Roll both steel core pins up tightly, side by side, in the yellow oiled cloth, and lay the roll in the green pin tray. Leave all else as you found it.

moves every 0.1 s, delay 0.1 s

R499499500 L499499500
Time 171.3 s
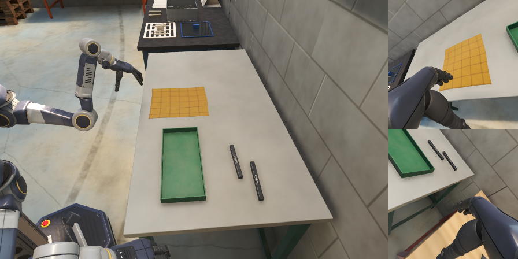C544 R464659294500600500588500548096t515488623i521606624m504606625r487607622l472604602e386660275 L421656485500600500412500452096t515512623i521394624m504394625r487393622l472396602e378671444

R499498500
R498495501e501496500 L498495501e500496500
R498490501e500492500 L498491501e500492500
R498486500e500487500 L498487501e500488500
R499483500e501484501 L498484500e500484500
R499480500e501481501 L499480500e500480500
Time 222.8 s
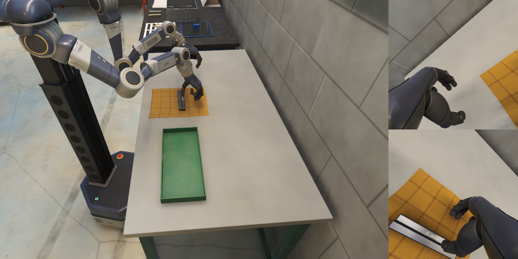C544 R493682500469595497595531508054t515513624i524582625m506582625r490541566l479539560e436623437 L494671555500600500400500494054t515488624i524419625m506419625r490459566l478461560e405653530

R528502465502501483500e492507471 L520524464
R527501467502501484500 L519522466
R522501473501501487500 L516518471
R516501480501500490500 L512513479
R508501490500500494500 L506507489
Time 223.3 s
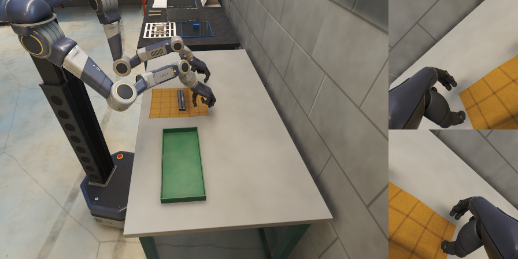C544 R508683483496600500600504507054t515512624i524581625m506581625r490541566l479539560e431627423 L505683537500600500400500494054t515488624i524419625m506419625r490459566l478461560e405653528

hold
hold
R498499500 L498499501500500500500
R498501500 L499500500
R499509500 L500508500
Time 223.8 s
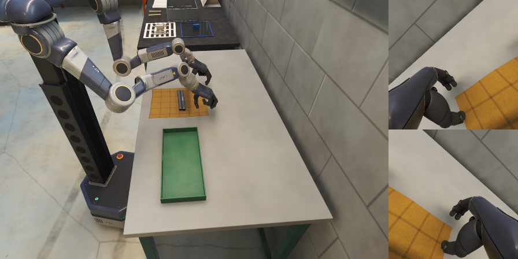C544 R510684482500600500600500507054t515512624i524581625m506581625r490541566l479539560e430628421 L506684536500600500400500494054t515488624i524419625m506419625r490459566l478461560e405652527

R499516500 L500516500
R499518500 L499518501
R499515501 L499514501
R499508500 L499508500
hold
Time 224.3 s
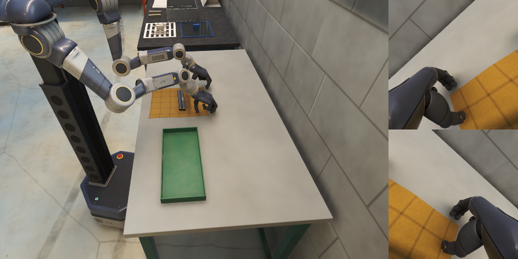C544 R510691482500600500600500507054t515512624i524581625m506581625r490541566l479539560e429629423 L506691536500600500400500494054t515488624i524419625m506419625r490459566l478461560e404653528

hold
Lm501500500
Rt500504500i500496500m500496500 Lt500495500i500504500m501504500
R497501499t500505500i500495500m500495500 L498501500t500494500i500505500m500505500
R496502499i500495500m500495500 L497502500i500505500m500505500
R496502499t500505500i500495500m500495500 L496502500t500495500i500505500m500505500
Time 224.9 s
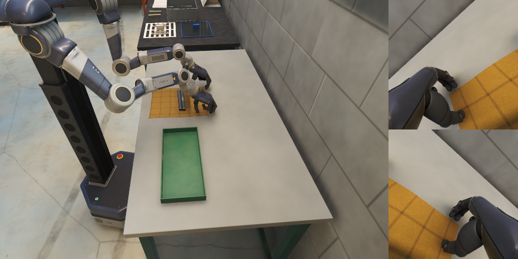C544 R509691482500600500600500507048t515515624i524577625m506577625r490541566l479539560e429630423 L506691536500600500400500493048t515485624i524422625m506422625r490459566l478461560e404653528

R496502499i500495500m500495500 L495502500i500505500m500505500
R495502499t500504500i500495500m500495500 L495502500t500496500i500505500m500505500
R495502499t500504500i500495500m500495500 L496502499t500496500i500505500m500505500
R495502499t500504500i500495500m500495500 L496502499t500496500i500505500m500505500
R495502499t500504500i500495500m500495500 L495502500t500496500i500505500m500505500
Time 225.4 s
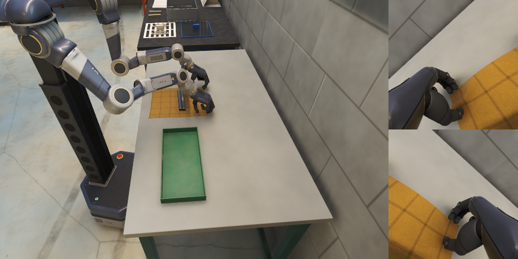C544 R508691482500600500600500507035t515520624i524571625m506570625r490541566l479539560e428630423 L505691535500600500400500493035t514479624i524429626m506430625r490459566l478461560e402653529

R496502499t500504500i500495500m500495500 L495502500t501496500i500506500m500505500
R496502499t500504500i500494500m500495500 L495502500t500496500i500506500m500505500
R495502499t500504500i500494500m500495500 L495502499t500496500i500506500m500505500
R495502499t500504500i500494500m500495500 L495502499t500496500i500506500m500505500
R495502499t500504500i500494500m500495500 L495502500t500496500i500506500m500505500
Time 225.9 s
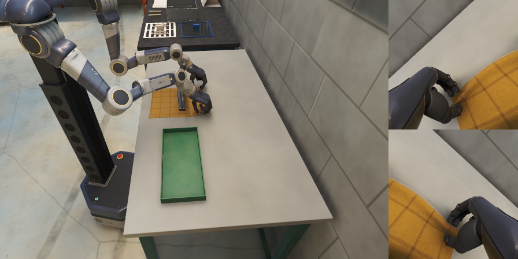C544 R506691482500600500600500507021t515526624i524563626m506562625r490541566l479539560e427631422 L503691535500600500400500493021t515473624i524436626m506438625r490459566l478461560e400653531

R495502499t500504500i500494500m500495500 L495502500t500496500i500507499m500505500
R495502499t500504500i500493499m500495500e500500497 L495502500t500496500i499507499m500505500
R494502499t500504500i500493499m500495500e500500497 L495501499t500496500i499507499m500505500
R495501499t500504500i500494500m500495500 L495501499t500497500i500505500m500505500
R495501499t500503500i500495500m500495500 L495501500t500497500i500504500m500505500
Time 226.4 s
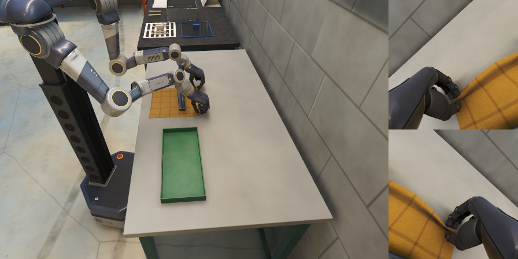C544 R504691482500600500600500507006t515533624i524554625m506554625r490541566l479539560e426632420 L501691535500600500400500493006t515466624i524446625m506446625r490459566l478461560e399654532

R495501499t500503501i500495500m500495500 L495500500t500497500i500504500m500505500
R495501500t500504501i499494499m500495500 L495500500t500496501i500505500m500505500
Rt500504501m500496500 Lt500496500i500505499m500505499
Rt500507500 Lt500494500m500504499
Rt500505499i499499500 Lt500495499i499502499m500503498
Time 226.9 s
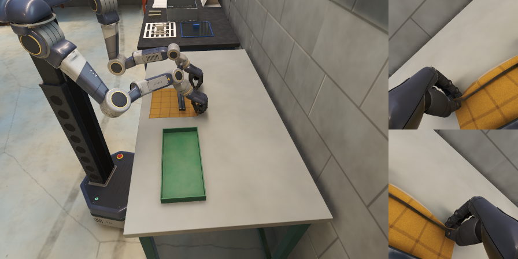C544 R503691482500600500600500507000t515536626i524549625m507550627r490541566l479539560e425632420 L500691535500600500400500494000t515465625i525451625m507450627r490459566l478461560e397654533

Rt501513496i498495498m499493496r500500499l500500499 Lt501489497i498504499m499506497r500500499l500500499
Rt502520492i497490496m499489494r500500497l500500497 Lt501481493i497508497m498510495r500500497l501500497
Rt502525490i496488495m498487493l501500497 L499502500t502476491i496511496m498513493
Rr500500497 Lr500500497l501499497
Rr500500497l501501497 Lr500500497l501500497
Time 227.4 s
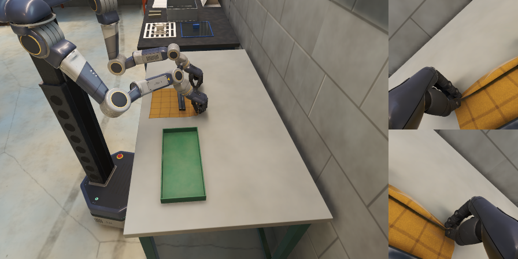C544 R503691482500600500600500507000t516537625i524549625m508549626r490540563l479539557e425632420 L500691535500600500400500494000t515462625i523451625m504451626r490460564l479461557e397654533

R498502499 Lr500500497l501500498
Rr500500497l500500498 Lr500500497l500500498
R496499499r500500497l500500498 L497498500r500500497l500500498
R492492499l500500498 L492490500l500500498
R488484498r500501497l500501498 L486482499r500499497l500499498
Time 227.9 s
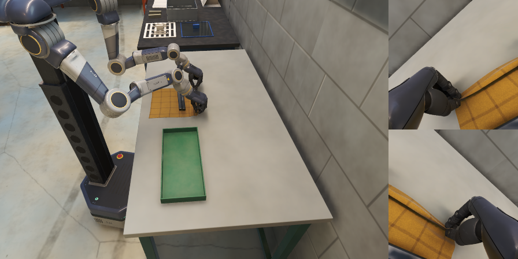C544 R502690482500600500600500507000t516536625i523549625m508549627r490540559l479540553e425633420 L499690535500600500400500494000t515462625i523451625m502453625r490460559l479461554e397654533

R482479498 L480478498
R476481498l500501499 L475480498l500499499
R473486497r499501499l500501499e488505489 L471484497r499499499l500499499
R472491497e487506489 L470490497
R472498497r499501499l500501499 L470498497r499499499l500499499
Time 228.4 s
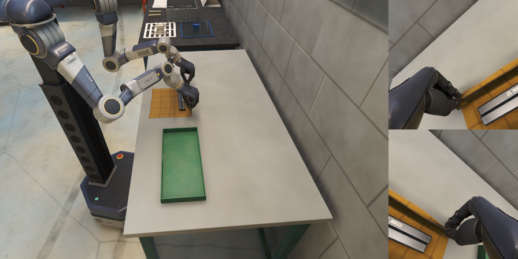C544 R491681481500600500600500506000t516536625i523549625m508549627r490542557l479541551e420635415 L487681534500600500400500494000t515462625i523451625m502453625r490458557l478459551e389654542

R473504497r500502499 L471504497r500498499e476492534
R475508497 L473509498
R479511498r500501500 L477512499
R483513499 L481514498
R488513499 L487514498
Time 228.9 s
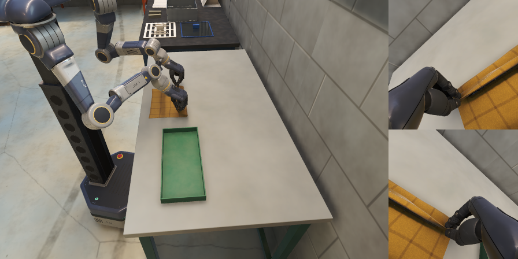C544 R478685480500600500600500506000t516536625i523549625m508549627r490543556l478542551e410641412 L473684533500600500400500494000t515462625i523451625m502453625r490457556l478458551e376649559

R495513499 L494514500
R500511499 L499512500
R500506500
L500502501
R499501499 L499501501
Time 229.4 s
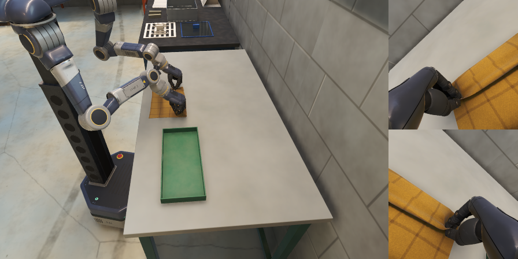C544 R477690480500600500600500506000t516536625i523549625m508549627r490543556l478542551e406643412 L471690532500600500400500494000t515462625i523451625m502454625r490457556l478458551e373647562

hold
Rt501523491i498491496m497490494l500500501 Lt502481492i498508497m503508496r500500501l500500501
R498500499t500507497i501505501m498503498r500499502 L497501501t501495497i502492502m503495499r500502503
R496499499t499486499i501520502m501523501r500499505l500499504 L496500501t500516500i502475503m502476501r500502507l501502505
R495499499t499475499i500529500m499530499r500497509l501497508 L495499500t498525500i501470500m500472500r500502505l501502507
R496498500t499474500i499525499m499525499 L496498500t498526500i500472498m500478500l501502506
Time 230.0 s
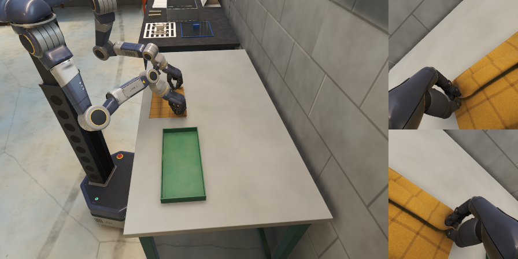C544 R476690479500600500600500506014t515532624i525560627m508562627r490542559l478541553e405643412 L470690533500600500400500493013t516468624i524440628m506439626r490459560l478460554e373647563

R496495500i499516498m498513498 L496496500t500514500i498479495m500485500r500500502l500501504
R495491500t500495500r500500502e501498496 L495492499i499490497m500492500r500500502l500500502
R492484499m500502500e501498495 L492484499t500501500i500499500r500500502
R483482499e494501495 L485481499i501504501r500500502
R468488498e479507495 L471487498r500500502
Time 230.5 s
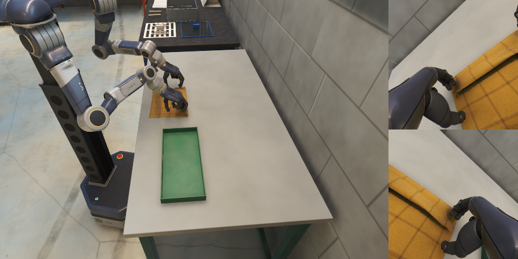C544 R473685479500600500600500506055t515512624i524581625m506581625r490540566l479539559e405643411 L467685532500600500400500494055t515488625i523416625m507419626r490459564l478461559e371646564

R456495498500500499500e467510494 L460495498500500499500
R451500498e467507491 L454500498r500501501
R454502498e477500486 L457502498500500499500
R463503498500500500500e489496486 L466502498
R476503498 L478501498
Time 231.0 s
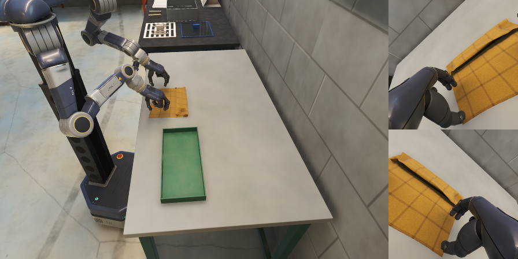C544 R450683478502600500600498506055t515512625i524582625m506581625r490540566l479539559e391646406 L446683532502600500400502493054t515488624i524419625m507419626r490460566l479461559e357632576

R489502499 L490501499
hold
R499500500 L499500500
L499500500
hold
hold
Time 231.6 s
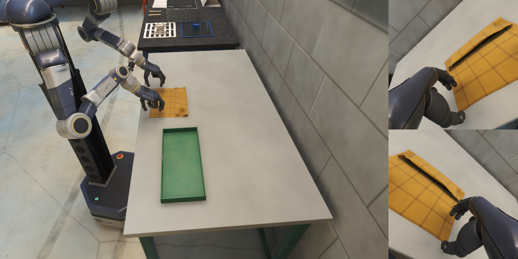C544 R446684478501600500600499506055t515512625i524582625m506581625r490540566l479539559e390645403 L442684531501600500400501493054t515488624i524419625m507419626r490460566l479461559e353628578

L500500500
R500501500
L500500501
R499500500
hold
R499500500 L499500499
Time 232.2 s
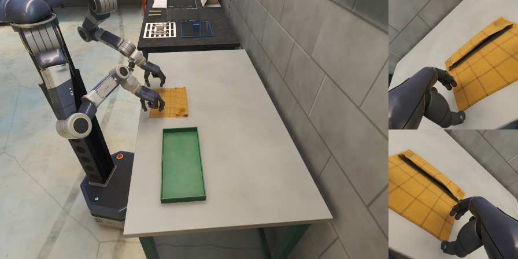C544 R446684478501600500600499506055t515512625i524582625m506581625r490540566l479539559e390645403 L443684532501600500400501493054t515488624i524419625m507419626r490460566l479461559e353628578

R500507500 L502507499
R501515500 L506515500
R501517499 L505518500
R501515499 L502516500e504503500
R500509500 L500510500
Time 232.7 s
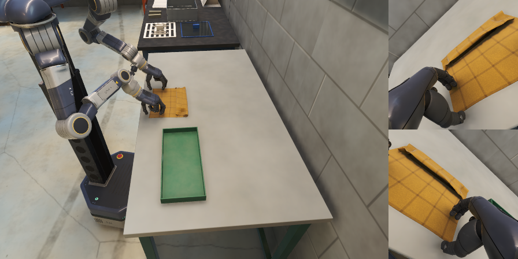C544 R447690478501600500600499506055t515512625i524582625m506581625r490540566l479539559e390645403 L445690531501600500400501493054t515488624i524419625m507419626r490460566l479461559e355630577

R499503500
hold
R499502500t501501500
Rt501503500i500497500m500498500 Lt500497500i500503500m499503500
R500502500t501505500i500495500m500495500 L500502500t500495500i500505500m500505500
R502501500i500495500 L501501500i500505500m500505500
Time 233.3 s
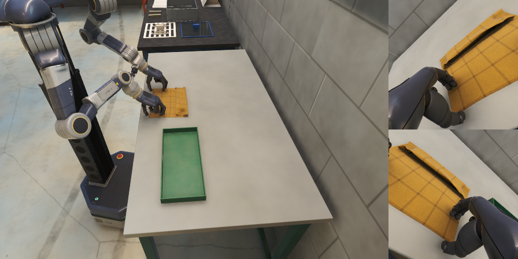C544 R447691478501600500600499506053t514512624i524580625m506581625r490540566l479539559e390644403 L445691531501600500400501494053t514488624i524420625m506420625r490460566l479461559e355630577

R503501500i500495500m500495500 L502501501i500505500m500505500
R503501501t500505500i500496500m500496500 L503501501t501495500i500505500m500505500
R503501500i500496500m500496500 L503501501i500505500m500505500
R503501500t500505500i500496500m500496500 L503501501t500495500i500505500m500505500
R503501500t500505500i500496501m500496501 L502501501t500495500i500505500m500505500
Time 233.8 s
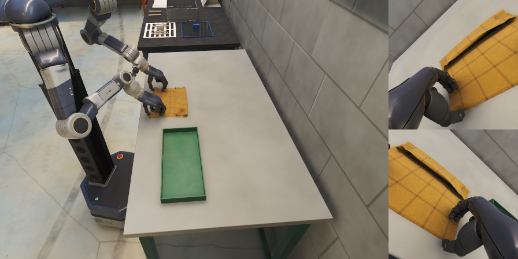C544 R448691478501600501600499506043t515516624i524573625m506574625r490540566l479539559e390645403 L446691531501600500400501494040t515483624i524428625m506428625r490460566l479461559e356631577

R503501500t500505500i500496501m500496501 L502501501t500495500i500505500m500505500
R503501500t500506500i500496500m500495500 L503501501t500495500i500505500m500505500
R503502500t500506500i500494500m500495500 L503502500t500494500i500505500m500505500
R503502500t500506500i500494500m500495500 L503502500t500494500i500506500m500505500
R503502500i500495500m500495500 L503502501t501493500i500506500m500505500
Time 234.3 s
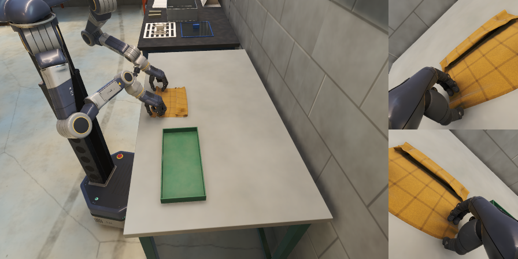C544 R450691478501600501600499506031t515520625i524566626m506567625r490540566l479539559e390645404 L448691531501600500400501494029t514480625i524436626m506435625r490460566l479461559e357633576

R503502500t500507500i500494500m500495500 L503502501t501493500i500506500m500505500
R504502500t500507500i500494500m500495500 L503502501t500493500i500506500m500505500
R504501500t501508500i500494500m500495500 L503501501t500492500i500506500m500505500
R503501500t501508500i500493500m500495500 L503501501t500492499i500507499m500505500
R503501500t500508499i500493499m500494499 L503501501t500492499i499507499m500505500
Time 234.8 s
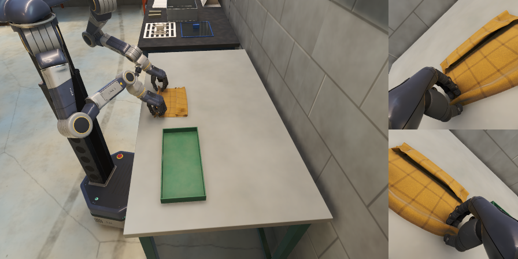C544 R451691478501600500600499506016t515527625i524557626m506559626r490540566l479539559e390646405 L450691532501600500400501494013t515472625i524444626m506443625r490460566l479461559e359634576

R503501500t500508499i500493499m500494500 L502501501t500492499i499506499m500505500
R503501500t500508499i499493499m500495500 L502501501i500505500m500505500
R503501500m500495500 L502501500t500495500i500504499m500505500
Rt500505500m500495500 L501500500t500495500m500505500
Rt500506500m500495500 Lt500494500
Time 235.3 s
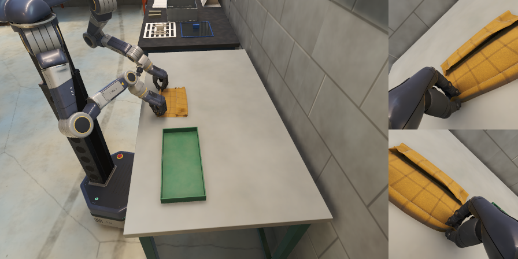C544 R453691479501600500600499506000t515535625i524548625m506551625r490540566l479539559e391646406 L451691532501600500400501494000t515465625i524453625m507451626r490460566l479461559e359635575

Rt500507500 Lt501492498i499503499m499503498
Rt500509499 Lt502483495i498506498m499508496r500500498l500500498
Rt501511497i499497499m500495498 Lt503476491i496509496m498511494r500500497l501500497
R501500500t502519493i498493497m499491495r500500497l500501498 L500500500t503476491r500500497
R504492500t502525489i496489495m498488493l501500497 L504493501r500500497l501499497
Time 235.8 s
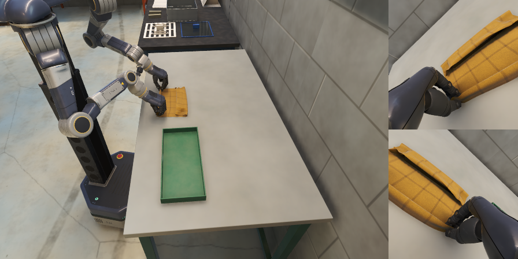C544 R453691479501600500600499506000t515537626i524549625m507549626r490540566l479539559e391646406 L451691532501600500400501494000t515464625i523452625m508452626r490460564l479461557e360635575

R508483501t502525490r500500497l501501497 L508485501i498511495r500500497
R512476502r500500497l501501498 L511479501r500500497l500500498
R515475501r500500497l500500498 L514477501r500500497l500500498
R519477501r500500497l500500498 L518479501l500500498
R524480502r500500497l500500498 L521482502r500499497l500499498
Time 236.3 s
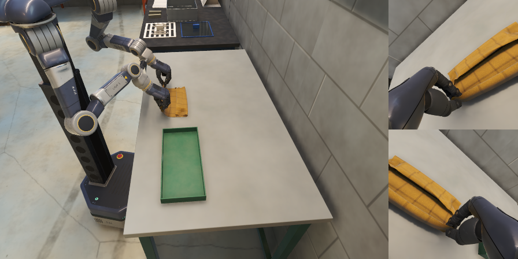C544 R460681479501600500600499506000t515537625i522548625m508549626r490540561l479540555e393647410 L457682532501600500400501493000t516464625i525453625m508452626r490460559l479460554e363638573

R526483502500500499500l500501498 L523485502l500499498e521517484
R527485502r500501497l500501498 L524487502
R528489503l500501498 L525491502r499499499l500499499
R529495503e527487502 L526495502
R530501502r500501499l500501499 L526500502r500498499
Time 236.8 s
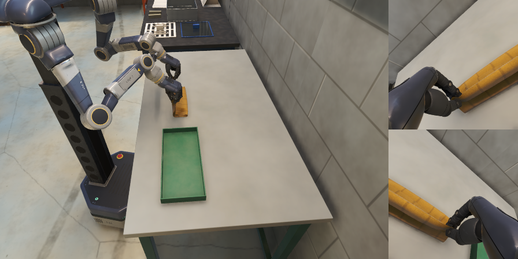C544 R475673481501600500600499506000t515537625i522549625m508549626r490541557l478541552e407643413 L471675534501600500400501494000t516464625i526453625m508453626r490459557l478458551e374648562

R530504502 L525504502
R527508502r499501499 L524507502r500498499
R524510502r499501499 L522509503
R520512502 L518511502
R517514501r500501500 L515512502
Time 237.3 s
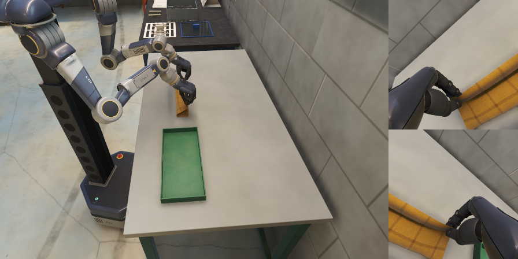C544 R491677482501600500600499506000t515537625i522549625m508549626r490542556l478542551e418637415 L485679535501600500400501494000t516464625i526453625m508453626r490457556l478458551e385653547

R515515501 L514512502
R514515501 L513512501
R512515501e507495504 L509513500
R508515501 L505514500
R502514500 L501513500
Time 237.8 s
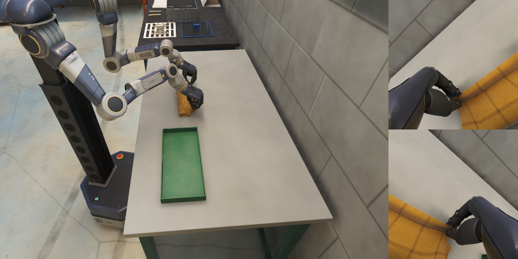C544 R499686483501600500600499506000t515537625i522549625m508549626r490543556l478542551e421635418 L492686535501600500400501494000t516464625i526453625m508453626r490457556l478458551e390654541

R497512500 L497511500
R497507499
L498501500
hold
hold
R501500500t502520492i499493497m498493495 L501500500t500480493i496506498m498506496r500500501
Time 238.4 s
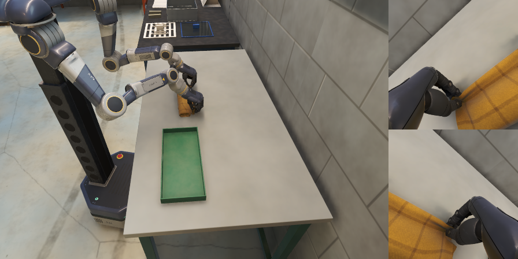C544 R499690483502600500600498506000t515537625i522549625m508549626r490543556l478542551e421636419 L491690536501600500400501494000t516464625i526453625m508453626r490457556l478458551e388654543

R503499500t501501498i502510502m500510500r500500503l500500502 L503500500t499499498i500491502m499489500r500501502l500500502
R504499500t500479500i502527502m500524501r500497506l501497505 L504500500t499520499i500471502m501470501r500502505l501503505
R505500500t499470500i502531501m499532501r500498505l501497508 L505500501t499528500i501464501m500469501r500503508l501502504
R506500501t499471499i500522499m499522499l501498506 L506500501t499527500i499475499m499478499r500502507l501502506
R507499501t500486499i499514498m498515499r500500502 L508499500t500514499i498486498m498487498
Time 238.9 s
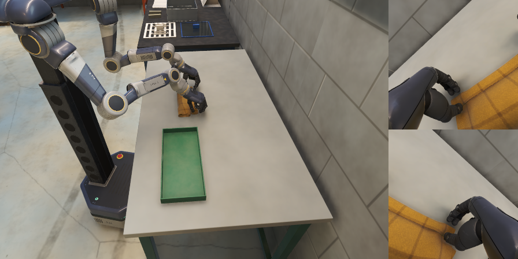C544 R501690483502600500600498506034t515522625i525571627m508570627r490540561l479539556e422635420 L494691536501600500400501494036t515479625i526428627m508428627r490459561l479460555e390654540

R511499501m499507499r500500502 L511499501t500505499i498495499m499493499r500500502
R516499501r500500502l500500501 L515499501t500501500r500500501
R519499502r500500502 L519499502l500500501
R520499502r500500502 L520499501
R519498502 L519498502
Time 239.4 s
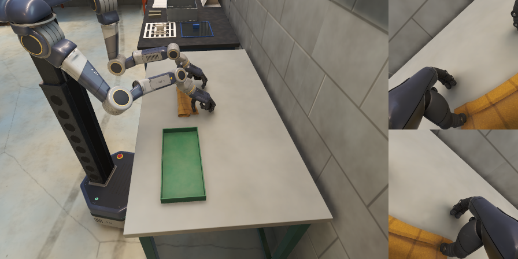C544 R508690483502600500600498506063t515508624i524585625m507585625r490541564l478539560e427632424 L501691536501600500400501494063t515492624i523414626m506415625r490460566l479461559e398654532

R518496501r500500501 L518496502
R514491501 L515491501e520494484
R509485501 L509486500e515495487
R496476501500498499500 L497477497500501499500e505498495
R481471501501496500500e496501481 L484471495499502499500
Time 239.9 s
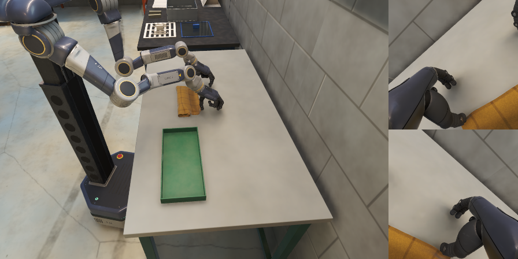C544 R518687484502600500600498506063t515508624i524585625m507586625r490540566l478539560e433626428 L510687537501600500400501494062t515492624i523414626m506415625r490460566l479461560e409651523

R463480505503492500500e485510475 L468479487497506499500
R450493509505488499500e474520475 L456491480496511498500
R444500511505486499500e467524477 L450499478495513498500
R445502511505486499500e466522481 L451502478494512499500
R454502510505488500500e470517486 L460502481495510499500
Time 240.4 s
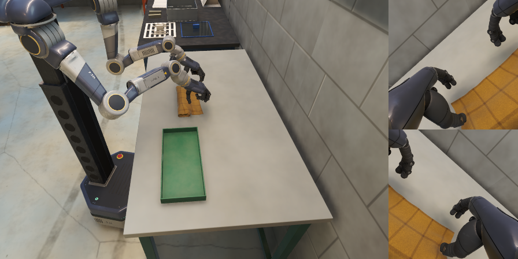C544 R498679488503600507597496523063t515508624i524585625m507586625r490540566l478539560e422634416 L493679529504600495400504508062t515492624i523414626m506415625r490460566l479461560e392654538

R465502508504491500500e477512491 L470502485496508499500
R480502504502495500500 L483502491497505500500
hold
hold
hold
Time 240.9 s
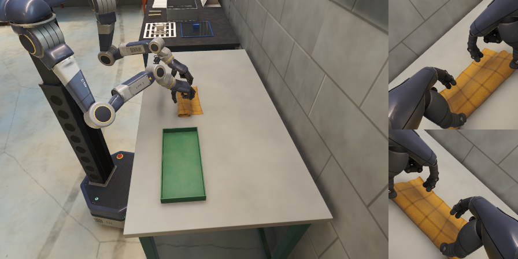C544 R483680492503599512593493535063t515508624i524585625m507586625r490540566l478539560e411640412 L480680523504599488402507519062t515492624i523414626m506415625r490460566l479461560e380651555

R496511500500500501500 L497511501
R494521500 L494521501
R495524499 L495524500
R498520499 L498520500
R499512499 L499512500
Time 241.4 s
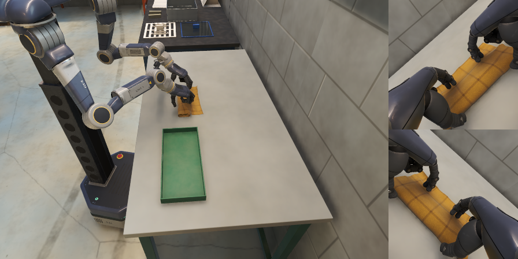C544 R482687492502599512593494536063t515508624i524585625m507586625r490540566l478539560e409642413 L479687523504599488402506519062t515492624i523414626m506415625r490460566l479461560e378650558

hold
hold
R499499500
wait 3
L499499499
hold
hold
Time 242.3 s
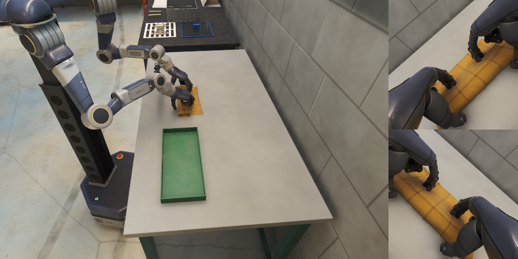C544 R482690491502599512593494535063t515508624i524585625m507586625r490540566l478539560e408642413 L479690523504599488402506519062t515492624i523414626m506415625r490460566l479461560e378650558

L499499500
hold
Rt500505500i500495500m500495500 Lt500495500i500504500m500505500
R499501500 L499501500
Rt500505500i500495500m500495500 Lt500495500i500504500m500505500
R499501500t500504500i500495500m500495500 L499501500t500496500i500505500m500505500
Rt500504500i500495500m500495500 Lt500496500i500505500m500505500
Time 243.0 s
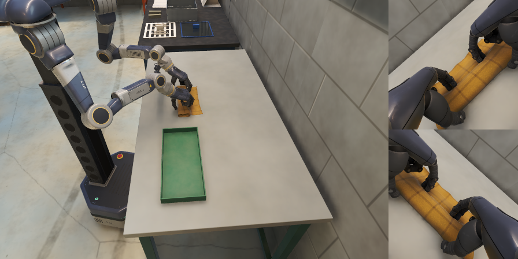C544 R482690492502599512593494535053t515513624i524580625m507580625r490540566l478539560e408643413 L479690523504599488402506519053t515487625i523419626m506420625r490460566l479461560e378650558

Rt500504500i500495500m500495500 Lt500496500i500505500m500505500
Rt500504500i500495500m500495500 Lt500496500i500505500m500505500
Rt500504500i500495500m500495500 Lt500496500i500506500m500505500
Rt500504500i500495500m500495500 Lt500496500i500506500m500505500
Rt499505500i500495500m500495500 Lt500495500i500506500m500505500
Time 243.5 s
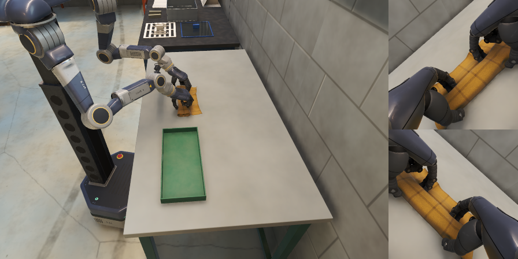C544 R482690492502599512593494535042t516517625i524575626m507573625r490540566l478539560e408643413 L479691523504599488402506519041t515483625i524425626m506428625r490460566l479461560e378650558

R499500499t499505500i500494500m500495500 Lt500494500i500507500m500505500
Rt499505500i499494500m500494500 Lt500498500i500508499m500505500
Rt499506499i499498499m500494499 Li500504499m500506500
Rt499502499m500493499 Lm500506499
Ri500497499m500498499 Lm500507499
Rt500513498i499492499m499493498r500500499l501500499 Lm499507499
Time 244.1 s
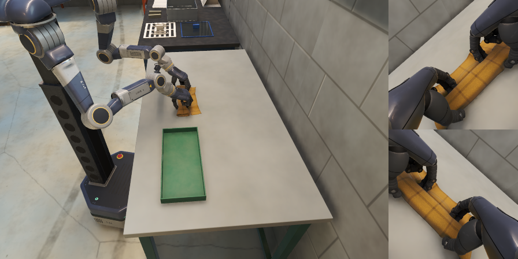C544 R482690492502599512593494535038t515518625i524574625m507569626r490540566l478539560e408643413 L479690523504599488402506519039t516485625i524428626m507433626r490460566l479461560e378650558

Rt501524495i499487498m499488496r500500497l501500497 Lt500492499i499504499m499504499
Rt502532491i498483496m499484494 Lt500480496i499510498m499509496r500499498l500500498
Rr500500497l501500497 Lt502470492i498515496m499513493r500500497
Rr500500497l501500497 Lt502467491i498517496m499515493l501500497
Lr500500497l501499497
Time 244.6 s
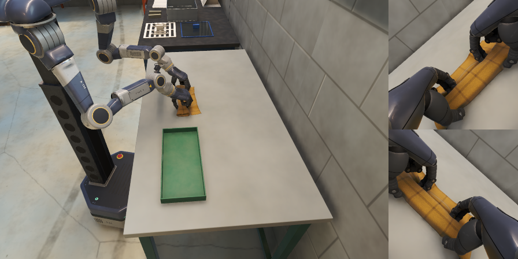C544 R482690492502599512593494535036t516520625i524573625m507568626r490540562l479539556e408643413 L479690523504599488402506519035t517482625i523429625m506434625r490460564l479461558e378650558

Rr500500497l500500498 Lr500500497
Rt502531491i498483496r500501497l500500498 Lt501468491m500515494r500500497l500500498
Rl500500498 L499499500m500516494r500500497l500500498
R499499499r500501498l500501498 L499498500i499517496l500500498
R499498499i499482496r500501498 Lr500499497l500499498
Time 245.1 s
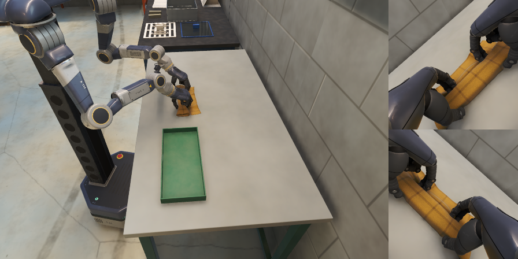C544 R482690492502599512593494535036t516520625i523573625m507568626r490541558l479539553e408643413 L479690523504599488402506519035t517482625i523430626m507434626r490460559l479460554e378650558

R500497499 L499496500t501467490i498517495l500499498
R500495499r499501499l500501499 L499494499i498518495m498517493
R499492500t501532490m499484494r499501499 L499492500r499499499l500499499
R499488500l500501499 L499489500l500499499
R499486499r500501499 L498486500r499499499
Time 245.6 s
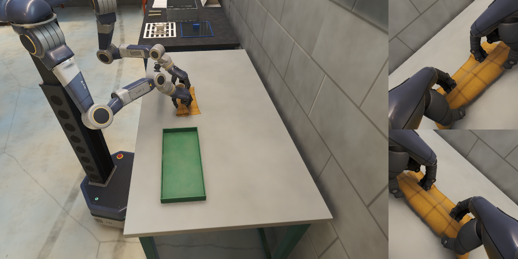C544 R482689492502599512593494535035t518519625i524572626m507567626r490542556l478541551e408642413 L479688523504599488402506519034t517482625i524430626m505436626r490459557l478459552e378650558

R499485499l500501500 L498485500t500466490r500499499
R499485499t500533490e507495496 L499485500
R499488499 L499488500t500466490
Ri498482496 Lr500499500
hold
